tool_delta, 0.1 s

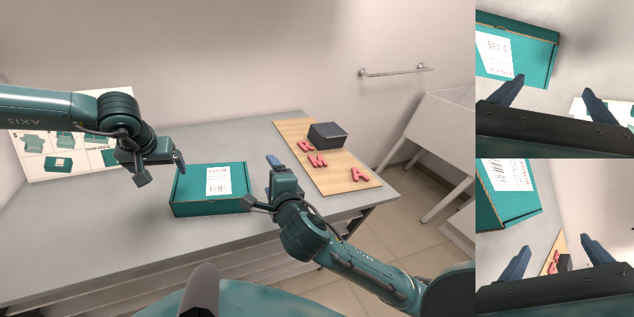R 86 359 341, -11 31 95, -3 -95 31, 88. L -203 345 345, -4 94 33, -100 0 -10, 103. Base. Head -9 41. Camera 1359, 0 66 75, 100 0 0

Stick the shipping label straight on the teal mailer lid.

R465519516500500500521 L496539489499500500507 B500500500
